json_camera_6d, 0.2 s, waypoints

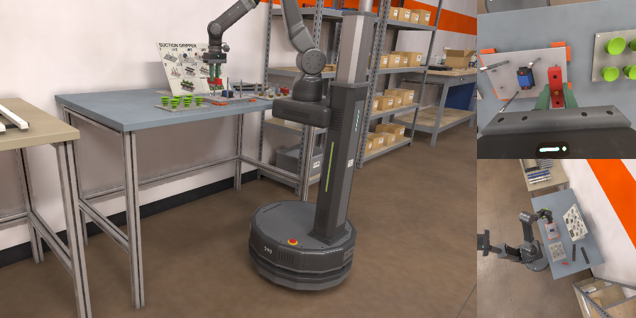R -115 -387 1669, -4 94 33, -72 20 -67, 23. Base. Camera 1153, 5 -94 -33
{"arm": {"position": [-0.115, -0.387, 1.669], "rotation": [0.694, 0.268, -0.668, -0.719, 0.202, -0.665], "gripper": 0.023}, "base": [0.000, 0.000, 0.000]}

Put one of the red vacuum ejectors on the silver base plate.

{"arm": {"position": [-0.119, -0.364, 1.675], "rotation": [0.694, 0.269, -0.668, -0.718, 0.200, -0.666], "gripper": 0.001}, "base": [0.000, 0.000, 0.000]}
